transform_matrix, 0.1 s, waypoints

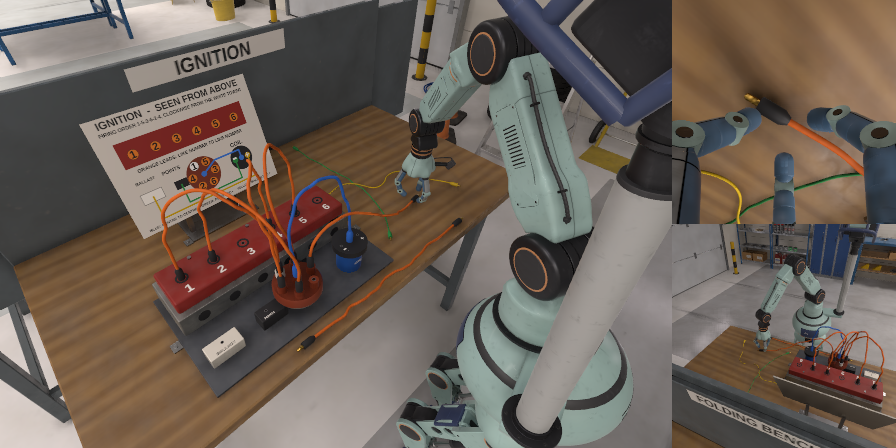R 376 -293 885, 0 -5 -100, -1 100 -5, 43, tips 0 -30 147, 26 15 146, -25 15 147. Base. Camera 31 580 1621, 43 -58 -69, -80 -60 1
matrix: -1.000 -0.012 0.004 0.376 -0.013 0.999 -0.052 -0.293 -0.003 -0.052 -0.999 0.885; gripper: 0.043; thumb: 0.000 -0.030 0.147; index: 0.026 0.015 0.146; middle: -0.025 0.015 0.147
base: 0.000 0.000 0.000

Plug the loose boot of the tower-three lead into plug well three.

matrix: -1.000 -0.013 0.006 0.376 -0.014 0.999 -0.049 -0.292 -0.005 -0.049 -0.999 0.886; thumb: 0.000 -0.029 0.146; middle: -0.026 0.015 0.147
